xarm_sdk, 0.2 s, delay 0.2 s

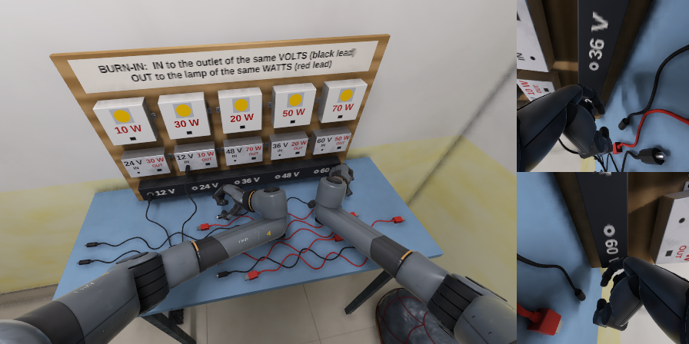R 681 -301 50, 19 -69 -70, 98 6 20, 12, tips 17 26 107, 26 66 109, 6 44 74, -13 40 67. L 563 142 48, -19 68 -71, -87 -45 -20, 12, tips 17 -26 108, 26 -66 109, 6 -44 75, -13 -40 67. Base. Camera 131 2 671, 70 2 -72, 3 -100 0
right.set_servo_cartesian([680.7, -300.7, 50.1, 164.5, 43.0, 83.1])
right.set_gripper_position(105)
right.move_thumb(17.2, 26.4, 107.3)
right.move_index(25.7, 65.9, 108.9)
right.move_middle(5.6, 43.5, 74.4)
right.move_ring(-13.1, 40.0, 66.7)
left.set_servo_cartesian([563.0, 142.1, 47.8, -164.4, 42.5, -52.1])
left.set_gripper_position(107)
left.move_thumb(17.2, -26.4, 107.8)
left.move_index(25.7, -66.0, 108.8)
left.move_middle(5.6, -44.0, 74.7)
left.move_ring(-13.1, -40.5, 66.8)
base.move(0.0, 0.0, 0.0)

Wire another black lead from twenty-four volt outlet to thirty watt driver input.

right.set_servo_cartesian([679.5, -300.4, 10.4, 165.3, 42.6, 83.6])
right.move_thumb(17.1, 26.3, 107.3)
right.move_index(25.6, 65.8, 109.0)
right.move_middle(5.6, 43.5, 74.5)
right.move_ring(-13.1, 40.0, 66.8)
left.set_servo_cartesian([559.6, 144.0, 10.9, -164.9, 42.9, -52.0])
left.set_gripper_position(106)
left.move_thumb(16.8, -25.9, 107.6)
left.move_index(26.0, -66.6, 108.8)
left.move_middle(5.6, -43.6, 74.2)
left.move_ring(-13.3, -40.4, 66.3)
